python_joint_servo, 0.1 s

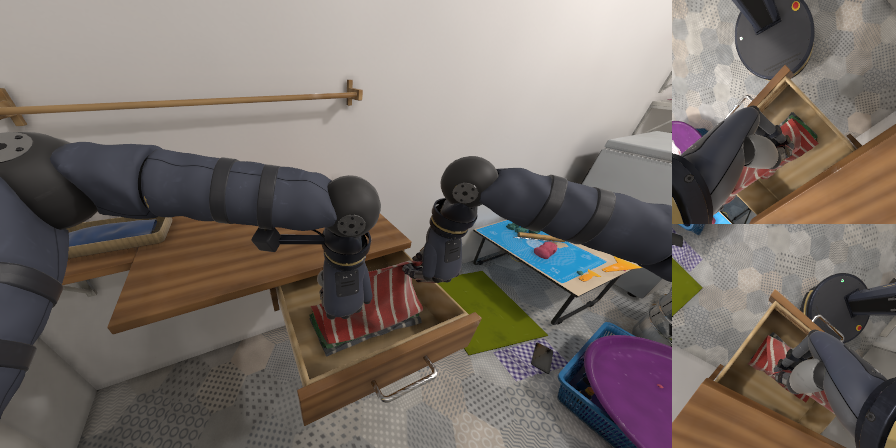R joints 101 46 -88 107 95 -90 -142, 538 -177 864, 66 28 -70, -64 -27 -71, 0, tips 13 40 124, 21 49 125, 4 49 126, -13 48 122, -28 49 109. L joints 115 15 -100 106 104 -83 -76, 459 18 864, 69 20 -70, 67 19 72, 0, tips 14 -42 124, 22 -49 125, 3 -46 125, -12 -47 121, -28 -49 110. Torso joints 488. Base. Head 0 33. Camera 139 0 1219, 84 0 -54, 0 -100 0
right.servo_j([1.761, 0.808, -1.540, 1.868, 1.656, -1.574, -2.479])
right.gripper.move(0.000)
right.move_thumb(0.013, 0.040, 0.124)
right.move_index(0.021, 0.049, 0.125)
right.move_middle(0.004, 0.049, 0.126)
right.move_ring(-0.013, 0.048, 0.122)
right.move_little(-0.028, 0.049, 0.109)
left.servo_j([2.002, 0.257, -1.751, 1.851, 1.810, -1.442, -1.320])
left.gripper.move(0.000)
left.move_thumb(0.014, -0.042, 0.124)
left.move_index(0.022, -0.049, 0.125)
left.move_middle(0.003, -0.046, 0.125)
left.move_ring(-0.012, -0.047, 0.121)
left.move_little(-0.028, -0.049, 0.110)
torso.move(0.488)
base.move(0.000, 0.000, 0.000)
head.move(0.001, 0.575)

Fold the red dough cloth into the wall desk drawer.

right.servo_j([1.741, 0.776, -1.548, 1.821, 1.643, -1.563, -2.496])
right.move_thumb(0.020, 0.076, 0.105)
right.move_index(0.019, 0.029, 0.115)
right.move_middle(0.005, 0.037, 0.120)
right.move_ring(-0.012, 0.048, 0.122)
right.move_little(-0.028, 0.050, 0.109)
left.servo_j([1.977, 0.270, -1.766, 1.827, 1.789, -1.434, -1.355])
left.move_thumb(0.020, -0.076, 0.105)
left.move_index(0.018, -0.029, 0.115)
left.move_middle(0.005, -0.037, 0.119)
left.move_ring(-0.012, -0.048, 0.121)
